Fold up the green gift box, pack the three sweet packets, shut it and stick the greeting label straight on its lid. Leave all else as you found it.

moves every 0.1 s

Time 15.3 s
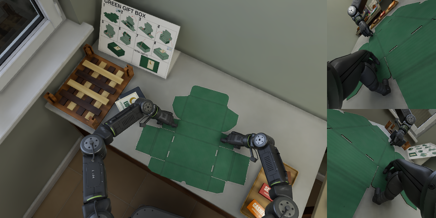C568 R581829338490599504407490536028t513511591i513567592m505537563r492534556l482533550e610770259 L506829362511599498403511523029t513489591i513433591m505463562r492466556l482467550e432772317

Lt500499499
L500499499500501500500
R498497499500498500500 L501497498500503500500
R497494498500497501500 L502494497500504500500
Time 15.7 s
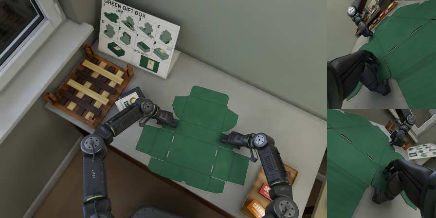C568 R581829338490599504407490536028t513511590i513567592m505537563r492534556l482533550e610770259 L506829362510599498404511524029t513489590i513433591m505463562r492466556l482467550e432772317

R497489498501497502500 L503490497500504498500
R496485498502498504500 L503485497499502496500
R494481499502499505500 L504481497499501495500t499498499
R492478501502500506500 L506478497498500494500e499493501
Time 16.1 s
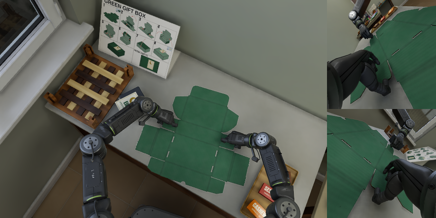C568 R581825338487599505407486533029t514510591i513567592m505537563r492534556l482533550e610769258 L507825361514599497405514527029t513490591i513432591m505463562r492466556l482467550e432771317

R490477502502500506500t499502499 L509477496498500494500t499497499
R488477503502500506500 L511478496498500494500
R485478504502500505500 L514479495499501494500
R484481504502500504500t499503499 L515481494499501495500
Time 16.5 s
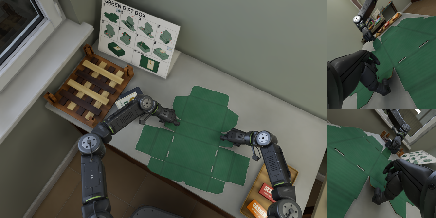C568 R577817339481598507408480533029t514510591i513567592m505537563r492534556l482533550e611768258 L510817360520598495406521527029t513489590i513432591m505463562r492466556l482467550e431769317

R487486503501500503500t499503499 L512487495
Rt499503499 L508494497
hold
R497500500
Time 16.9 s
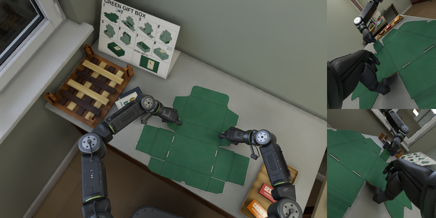C568 R575815339479598508408478533027t513513590i513567592m505537563r492534556l482533550e611767258 L513815359522597495406522527027t513488590i513432591m505463562r492466556l482467550e432768318

hold
Rt499500500
hold
R502500499e500497500 L498500500t500500501
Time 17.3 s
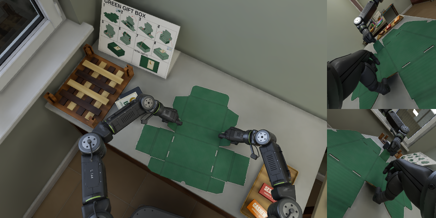C568 R575815339479598508408478533027t513512590i513567592m505537563r492534556l482533550e611767258 L513815359522597495406522527027t513488590i513432591m505463562r492466556l482467550e432768318

R508499496 L491498502
R514501495t500499500 L486501504t500501500
R517507493 L482508505
R517514492 L482515504
